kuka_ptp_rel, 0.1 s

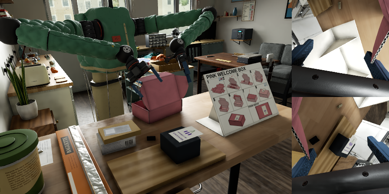R joints 104 64 -117 127 43 -52 133, 739 -279 218, 67 15 -73, 53 58 61, 110. L joints 100 33 -112 118 -137 56 -36, 767 -17 217, 63 -28 -73, -40 68 -61, 110. Torso joints 841. Base. Camera 1420 -914 526, -70 62 -36, 68 73 -5

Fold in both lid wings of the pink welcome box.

R: PTP_REL {A1 1.13, A2 -1.17, A3 -0.30, A4 -1.51, A5 7.81, A6 -0.01, A7 -3.39}
L: PTP_REL {A1 0.85, A2 -0.89, A3 -0.04, A4 -1.69, A5 7.71, A6 -1.01, A7 -3.46}
L: GRIP(109.8)
